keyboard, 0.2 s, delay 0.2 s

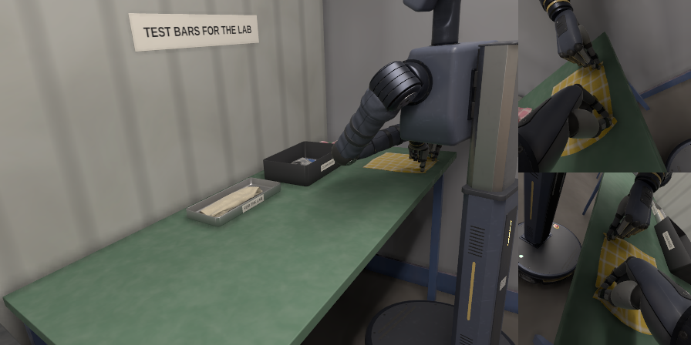R 728 515 1570, 0 100 0, -80 -1 -60, 0, tips 15 49 124, 15 63 125, 7 45 66, -10 41 57, -21 40 52. L 615 515 1436, 1 100 1, -49 1 -87, 0, tips 16 -48 123, 15 -62 125, 7 -44 67, -9 -40 59, -21 -40 54. Base. Camera 530, -3 31 95, 100 9 0

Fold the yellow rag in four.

R> a2 s1 ring -1 1 -1 L> w1 middle 0 -1 -1 ring -1 -1 0
